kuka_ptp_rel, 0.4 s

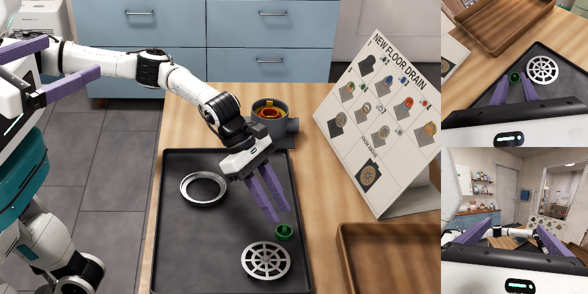R joints 79 46 -15 139 -88 64 40, 317 -38 443, 44 90 -7, 89 -44 -7, 128. L joints 81 16 -71 65 -119 65 23, 712 40 67, 55 -26 -79, -43 -90 0, 34. Torso joints 299. Camera 770 -817 939, -17 76 -63, 98 22 1

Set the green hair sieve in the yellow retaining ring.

L: PTP_REL {A1 -1.37, A2 -3.40, A3 -0.55, A4 -6.93, A5 -0.31, A6 -4.00, A7 -2.93}
